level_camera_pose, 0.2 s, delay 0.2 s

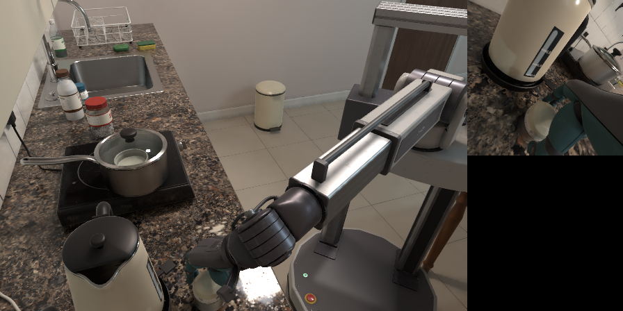R -47 607 393, 1 100 -1, -82 1 57, 70, tips 13 5 122, 24 90 123, 6 89 123, -8 28 68, -17 30 59. Camera 654, 0 59 81, 100 0 0
R488652348501600499418501557070t500500500i500500500m500500500r500500500l500500500

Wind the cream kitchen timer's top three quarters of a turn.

R493638352491597476412503547090t502490499i500510497m501511500r499503510l500501511
